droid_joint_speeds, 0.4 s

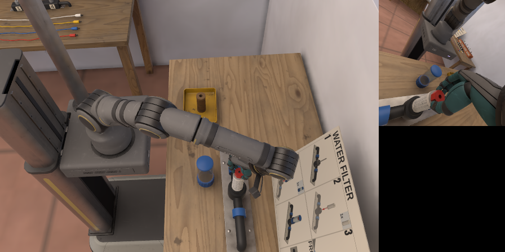R joints 35 55 19 52 1 109 -152, 461 -169 177, 0 0 -100, -67 74 0, 23, tips 13 20 104, 18 55 106, 4 55 106. Torso joints 562. Base. Camera 364 -583 1053, -4 55 -83, 100 -2 -6

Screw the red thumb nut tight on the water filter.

[0.23, -0.25, -0.04, 0.44, 0.48, -0.49, 0.73, 0.93, 0.000, 0.025, -0.007, -0.002, -0.016, -0.003, 0.000, -0.009, -0.002, 0.000, 0.000, 0.000, 0.000]
